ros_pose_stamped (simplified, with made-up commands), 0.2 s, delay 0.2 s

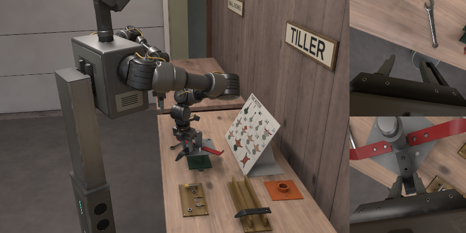R 356 -122 956, 20 5 -98, 27 -96 1, 29. L 441 262 1021, 0 0 -100, -35 -93 0, 64. Base. Camera -485 -1333 1808, 49 77 -42, 83 -55 -4
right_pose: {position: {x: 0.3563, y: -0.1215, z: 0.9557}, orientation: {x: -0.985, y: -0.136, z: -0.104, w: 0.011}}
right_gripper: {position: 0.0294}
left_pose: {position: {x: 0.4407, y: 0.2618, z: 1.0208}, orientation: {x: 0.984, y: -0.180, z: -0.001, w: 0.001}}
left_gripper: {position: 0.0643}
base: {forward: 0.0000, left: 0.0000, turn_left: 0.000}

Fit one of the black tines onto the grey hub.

right_pose: {position: {x: 0.3557, y: -0.1194, z: 0.9446}, orientation: {x: -0.985, y: -0.137, z: -0.105, w: 0.013}}
right_gripper: {position: 0.0204}
left_pose: {position: {x: 0.4403, y: 0.2603, z: 1.0210}, orientation: {x: 0.984, y: -0.180, z: -0.001, w: 0.000}}
